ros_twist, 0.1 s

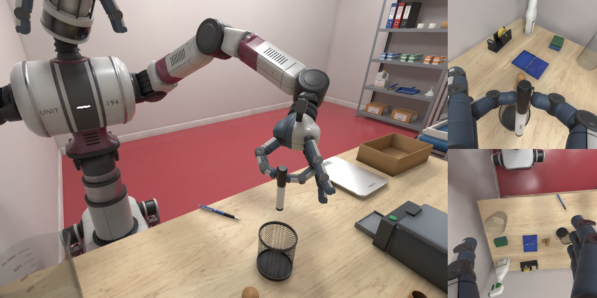R 460 16 503, 0 0 -100, 0 100 0, 126, tips 0 -75 145, 23 74 147, 0 74 147, -23 74 147. L 734 284 234, 43 -71 -56, -85 -53 3, 15, tips 0 19 128, 23 -84 143, 0 -13 130, -23 -78 145. Camera 1011 -12 495, -76 47 -45, 52 85 -1

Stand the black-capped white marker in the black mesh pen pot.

right_twist: {linear: {x: 0.000, y: 0.000, z: 0.000}, angular: {x: 0.00, y: 0.00, z: 0.00}}
right_gripper: {position: 0.126}
right_thumb: {thumb_x: 0.000, thumb_y: 0.000, thumb_z: 0.000}
right_index: {index_x: 0.000, index_y: 0.000, index_z: 0.000}
right_middle: {middle_x: 0.000, middle_y: 0.000, middle_z: 0.000}
right_ring: {ring_x: 0.000, ring_y: 0.000, ring_z: 0.000}
left_twist: {linear: {x: 0.078, y: -0.024, z: -0.008}, angular: {x: -0.26, y: -0.06, z: 0.08}}
left_gripper: {position: 0.000}
left_thumb: {thumb_x: 0.000, thumb_y: 0.000, thumb_z: 0.000}
left_index: {index_x: 0.000, index_y: 0.000, index_z: 0.000}
left_middle: {middle_x: 0.000, middle_y: 0.000, middle_z: 0.000}
left_ring: {ring_x: 0.000, ring_y: 0.000, ring_z: 0.000}
